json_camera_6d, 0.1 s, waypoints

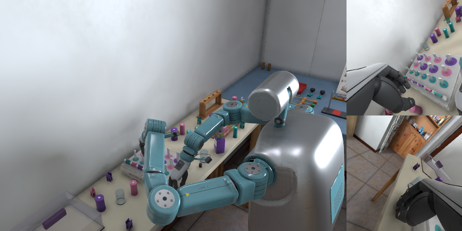R 24 318 1365, 3 86 51, -76 34 -55, 7, tips 15 36 124, 25 56 126, 7 58 125. L -98 166 1280, 2 86 51, 50 43 -75, 22, tips 16 -28 125, 24 -65 126, 6 -65 125. Base. Camera 1784, -2 -86 -50
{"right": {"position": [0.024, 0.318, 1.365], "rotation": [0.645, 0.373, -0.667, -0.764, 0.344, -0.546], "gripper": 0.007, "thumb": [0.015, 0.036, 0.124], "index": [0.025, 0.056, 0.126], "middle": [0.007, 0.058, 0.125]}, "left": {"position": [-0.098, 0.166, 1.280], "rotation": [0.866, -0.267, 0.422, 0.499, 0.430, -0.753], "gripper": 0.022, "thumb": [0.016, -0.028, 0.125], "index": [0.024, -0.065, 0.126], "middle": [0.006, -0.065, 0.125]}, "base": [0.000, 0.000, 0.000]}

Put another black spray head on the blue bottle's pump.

{"right": {"position": [0.025, 0.261, 1.335], "rotation": [0.639, 0.376, -0.671, -0.769, 0.336, -0.544], "gripper": 0.000, "thumb": [0.018, 0.052, 0.119], "index": [0.023, 0.048, 0.122], "middle": [0.006, 0.052, 0.122]}, "left": {"position": [-0.098, 0.166, 1.280], "rotation": [0.866, -0.267, 0.422, 0.499, 0.430, -0.753], "gripper": 0.022, "thumb": [0.016, -0.028, 0.124], "index": [0.024, -0.065, 0.126], "middle": [0.006, -0.066, 0.125]}, "base": [0.000, -0.001, 0.000]}
